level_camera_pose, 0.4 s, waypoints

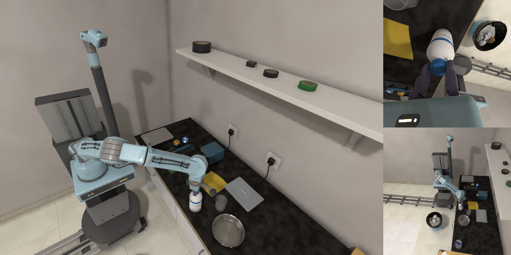R 37 768 521, 0 100 1, -40 1 -92, 31. Camera 919, 1 59 81, 100 -2 0
R509692380500600501460501408031

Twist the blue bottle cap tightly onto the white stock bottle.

R509693380500600501450500414000
